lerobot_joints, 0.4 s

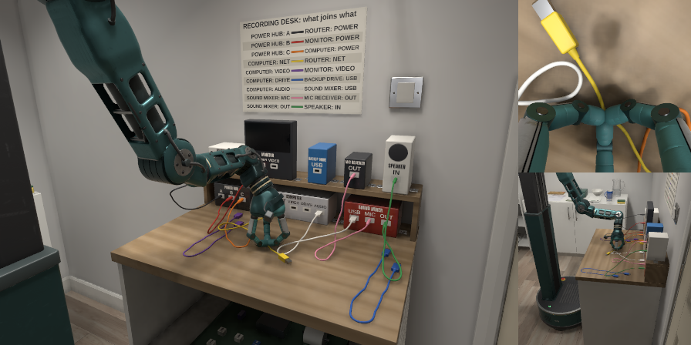R joints 3 20 66 -40 -85 -90, 483 -96 1, -1 -1 -100, 0 100 -1, 0, tips 0 -8 138, 7 4 138, -7 4 138. Torso joints 761. Base. Camera -258 -480 430, 85 46 -26, 47 -88 -2
{"j1.pos": 3.5, "j2.pos": 19.6, "j3.pos": 66.2, "j4.pos": -40.4, "j5.pos": -84.8, "j6.pos": -90.2, "grip.pos": 0, "thumb_x.pos": 0.0, "thumb_y.pos": -8.3, "thumb_z.pos": 137.6, "index_x.pos": 6.9, "index_y.pos": 4.0, "index_z.pos": 138.2, "middle_x.pos": -7.1, "middle_y.pos": 4.1, "middle_z.pos": 138.1, "t1.pos": 761.0, "forward.pos": 0.0, "left.pos": 0.0, "turn_left.pos": 0.0}

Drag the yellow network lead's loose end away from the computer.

{"j1.pos": 3.5, "j2.pos": 9.4, "j3.pos": 81.0, "j4.pos": -39.8, "j5.pos": -83.9, "j6.pos": -98.7, "grip.pos": 5, "thumb_x.pos": 0.0, "thumb_y.pos": 6.3, "thumb_z.pos": 125.7, "index_x.pos": -12.9, "index_y.pos": -6.9, "index_z.pos": 119.4, "middle_x.pos": 12.2, "middle_y.pos": -7.5, "middle_z.pos": 119.4, "t1.pos": 760.9, "forward.pos": -0.2, "left.pos": 0.0, "turn_left.pos": 0.0}
